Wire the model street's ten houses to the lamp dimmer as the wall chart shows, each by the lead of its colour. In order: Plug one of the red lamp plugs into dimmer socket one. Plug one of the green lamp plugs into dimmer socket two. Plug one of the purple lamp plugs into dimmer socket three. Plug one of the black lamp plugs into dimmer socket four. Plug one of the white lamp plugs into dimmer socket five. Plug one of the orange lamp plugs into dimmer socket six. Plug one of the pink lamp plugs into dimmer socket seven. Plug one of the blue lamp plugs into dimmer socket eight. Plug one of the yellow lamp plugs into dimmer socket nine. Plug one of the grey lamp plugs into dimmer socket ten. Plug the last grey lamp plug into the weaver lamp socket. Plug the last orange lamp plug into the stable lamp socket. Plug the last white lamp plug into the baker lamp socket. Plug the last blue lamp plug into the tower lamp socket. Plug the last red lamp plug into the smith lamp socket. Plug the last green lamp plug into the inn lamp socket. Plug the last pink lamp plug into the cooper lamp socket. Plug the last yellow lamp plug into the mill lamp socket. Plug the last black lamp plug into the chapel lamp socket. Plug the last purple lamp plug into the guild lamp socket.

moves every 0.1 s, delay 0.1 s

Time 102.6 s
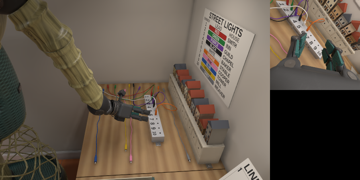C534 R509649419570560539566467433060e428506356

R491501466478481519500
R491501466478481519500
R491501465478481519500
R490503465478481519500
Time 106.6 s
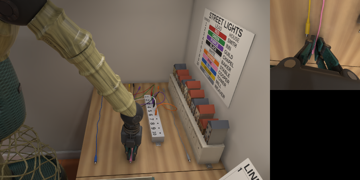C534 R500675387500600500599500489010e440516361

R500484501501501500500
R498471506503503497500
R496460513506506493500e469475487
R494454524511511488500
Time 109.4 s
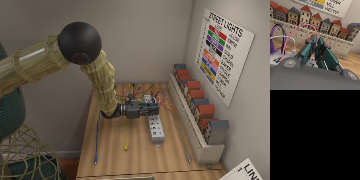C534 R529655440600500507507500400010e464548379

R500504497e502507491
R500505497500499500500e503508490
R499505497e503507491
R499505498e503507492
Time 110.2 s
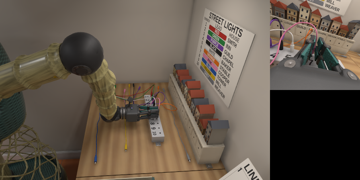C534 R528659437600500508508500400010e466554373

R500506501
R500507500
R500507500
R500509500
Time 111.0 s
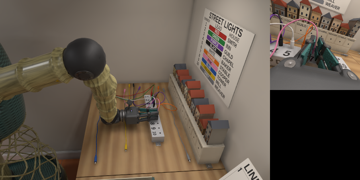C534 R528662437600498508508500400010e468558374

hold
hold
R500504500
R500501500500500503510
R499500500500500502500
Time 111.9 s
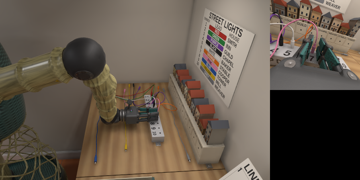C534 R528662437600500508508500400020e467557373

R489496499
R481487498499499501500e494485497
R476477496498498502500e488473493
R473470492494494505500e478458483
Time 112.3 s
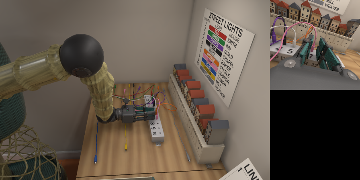C534 R520657436600502510510499400020e465551371

R473471486488489509540e467448469
R471480478483485513500e460455441
R469492473480481516500e455469417
R468499471479480517500e451479413
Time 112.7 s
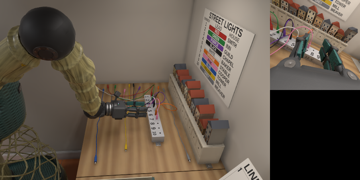C534 R508648428593524527531480407061e448533348

R468501473480480517500e448482423
R468501475480481517500e447480440
R469501476480481517500e448467469
R469502474480480517500e450450503
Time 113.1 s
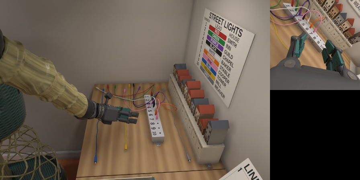C534 R494649416574555539562467429060e427523324

R467502472479480518500
R466500471477480519500
R465500469477480519500
R466501468477480519500
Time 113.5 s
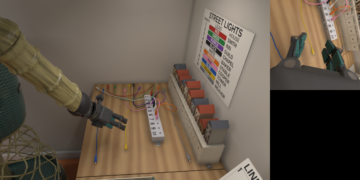C534 R479650404545582535587469462060e408500339

R467501467477479519500
R468506468477480518500
R470517471478481517500
R477531477481484515500e530504561
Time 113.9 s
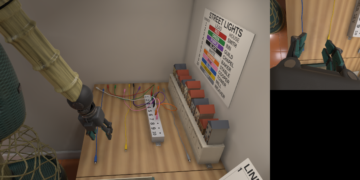C534 R465653390513598514599487497060e405490364

R485543484485488512500e545518551
R491541490490492508500
R496529496
R498514499
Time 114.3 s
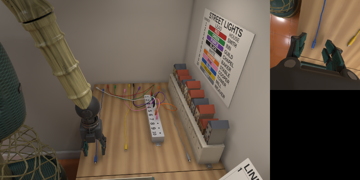C534 R461669385500600501599500511060e421497379

R499505500499500500500
hold
hold
hold
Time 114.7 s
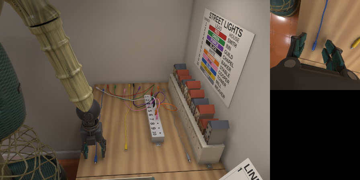C534 R461670386500600500599500511060e423498381

R500500500500500500460
R501503501500500500460
R502505501501501500460
R501505500
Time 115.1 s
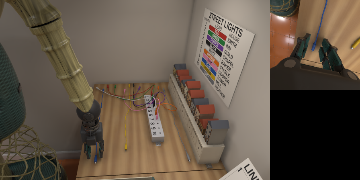C534 R461671386500600500599500510018e424499380

R500505500500500500500
R499506501
R500506501
R500505500
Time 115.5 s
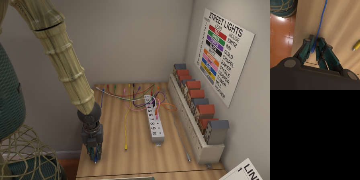C534 R461674386500600500599500510018e427501381

R500505499
R499505500
R499506501
R500500501
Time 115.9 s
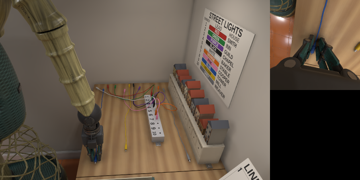C534 R461675386500600500599500510018e428502382

hold
R500500500
hold
hold
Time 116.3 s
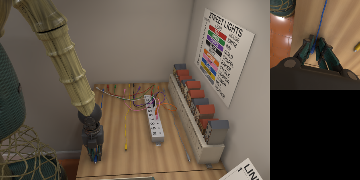C534 R461675386500600500599500510018e428502381

hold
hold
R499499500500500500482
hold
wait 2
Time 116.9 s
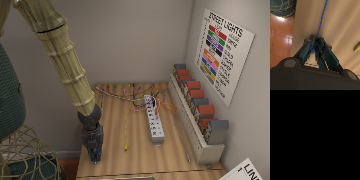C534 R461675386500600500599500510010e428502381

hold
hold
R500493500
R500484501500500499500
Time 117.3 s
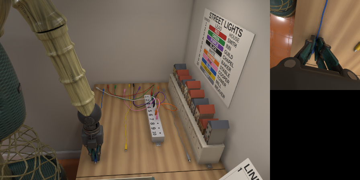C534 R461674386500600500599500510010e427501381

R503468503500502497500
R507455505501506495500
R514450511503511490500
R521456516504515485500
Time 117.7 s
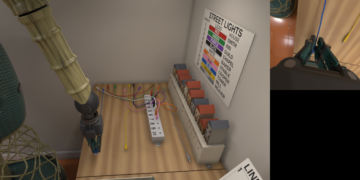C534 R465657388509600502600491501010e410490381

R530471521507520482500
R536486526510523479500
R539495525513523477500
R537498524515522477500e519510486
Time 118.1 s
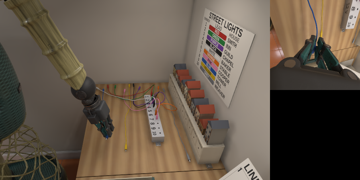C534 R479648398539592507588465467010e405487385

R535499524517521477500e526515479
R534499524518520477500
R535499524519519477500
R535499523521518476500e549536464
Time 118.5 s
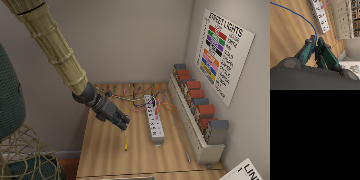C534 R495648409570571511558453434010e418495376

R535499523522517476500e553544466
R535499523523515477500e554550472
R536498524525513477500e554556479
R538498526526512476500e554561486
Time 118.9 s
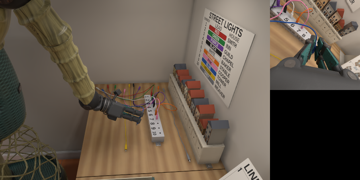C534 R510647419591539511526465410010e439515365

R539499526526510477500e551564494
R538502525525507478500e546563501
R530510521520504482500e538557508
R521519515514502487500
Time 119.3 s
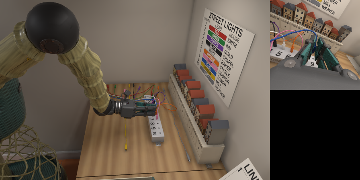C534 R526648429599507508508494401010e458539365

R511520508507500492500
R504517502
R500509500
hold
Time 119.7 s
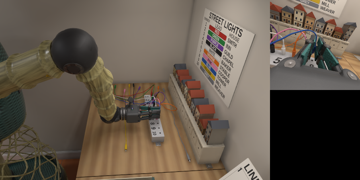C534 R529655431600499508508500400010e464550368

hold
R500500500501500500500
hold
hold
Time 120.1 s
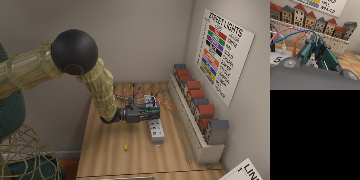C534 R529655431600500508508500400010e464550367

R499500501
R499501500
R500503499
R500505498
R500505497
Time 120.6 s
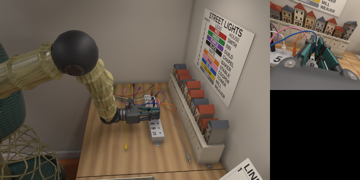C534 R529656431600499508508500400010e464551367

R500505497
R500505497499500501500
R500505497
R500504498e501502503
